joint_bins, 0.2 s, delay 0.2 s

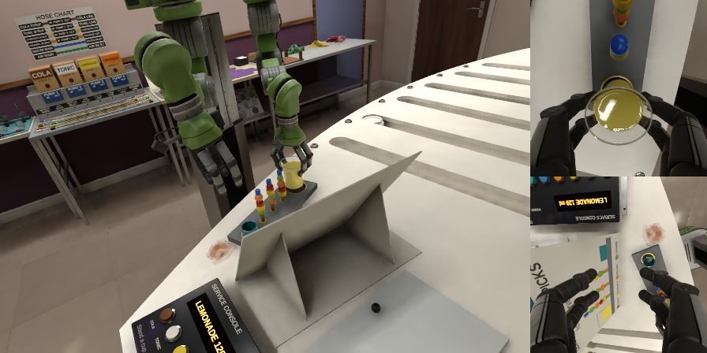R joints 46 -1 95 28 123 159 -86, 441 -494 269, 21 8 -98, -90 41 -15, 60, tips 19 -38 146, 18 38 147, -18 38 147, -18 -38 147. L joints -49 -3 70 38 49 -133 100, 387 -154 97, 0 0 -100, -100 -4 0, 56, tips 19 36 147, 18 -36 147, -18 -35 147, -18 35 147. Torso joints 816. Base. Camera 864 -848 595, -56 64 -52, 80 58 -14

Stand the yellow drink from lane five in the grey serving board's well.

128 128 128 128 128 128 128 121 128 128 128 128 128 128 128 128 128 128 128 128 129 128 126 129 127 130 126 82 128 128 128 128 128 128 128 128 128 128 128 128 128 128 128 128
